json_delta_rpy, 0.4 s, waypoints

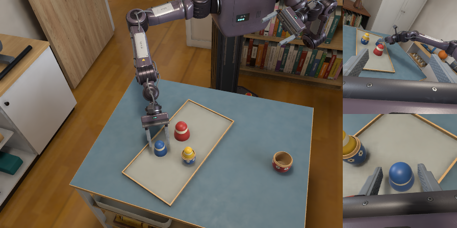R 584 -559 64, 74 -6 -67, -9 -100 0, 63. L 365 -6 330, 28 -96 -7, -87 -28 41, 110. Base. Camera 1288 -590 1071, -64 9 -76, 23 97 -8

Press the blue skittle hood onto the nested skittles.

{"right": {"position": {"x": 1.2, "y": -1.0, "z": -6.6}, "rotation": {"roll": 0.1, "pitch": 0.1, "yaw": -0.5}, "grip": 0.27}, "left": {"position": {"x": -0.5, "y": 0.2, "z": 0.1}, "rotation": {"roll": 0.1, "pitch": 0.1, "yaw": 0.0}}}
